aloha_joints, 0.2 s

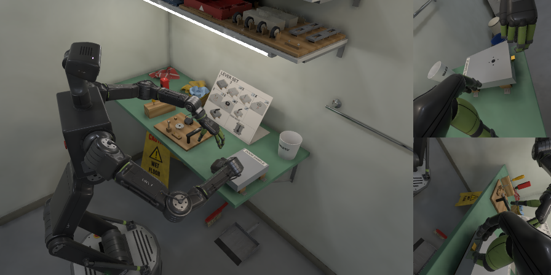R joints 56 48 -57 79 106 -70 -102, 536 -225 102, 38 14 -91, -35 94 0, 28, tips 15 25 125, 24 69 125, 6 68 126, -10 40 66, -21 39 59. L joints 72 19 -76 80 64 -59 13, 569 -20 138, 0 1 -100, -68 73 1, 96, tips 15 12 123, 21 -106 124, 4 -106 125, -13 -107 122, -28 -104 102. Torso joints 467. Base. Camera 11 -1094 1147, 35 70 -63, 91 -42 4
[1.265, 0.330, -1.325, 1.391, 1.119, -1.028, 0.224, 1.00, 0.015, 0.012, 0.123, 0.021, -0.106, 0.124, 0.004, -0.106, 0.125, -0.013, -0.107, 0.122, -0.028, -0.104, 0.102, 0.973, 0.843, -0.991, 1.372, 1.843, -1.223, -1.772, 0.29, 0.015, 0.025, 0.125, 0.024, 0.069, 0.125, 0.006, 0.068, 0.126, -0.010, 0.040, 0.066, -0.021, 0.039, 0.059, 0.467, 0.000, 0.000, 0.000]

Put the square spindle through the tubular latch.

[1.265, 0.330, -1.325, 1.392, 1.119, -1.028, 0.225, 1.00, 0.015, 0.012, 0.123, 0.021, -0.106, 0.124, 0.004, -0.106, 0.125, -0.013, -0.107, 0.122, -0.028, -0.104, 0.102, 0.973, 0.843, -0.990, 1.372, 1.844, -1.222, -1.773, 0.30, 0.015, 0.023, 0.125, 0.024, 0.071, 0.126, 0.006, 0.067, 0.124, -0.010, 0.040, 0.066, -0.022, 0.039, 0.059, 0.467, 0.000, 0.000, 0.001]
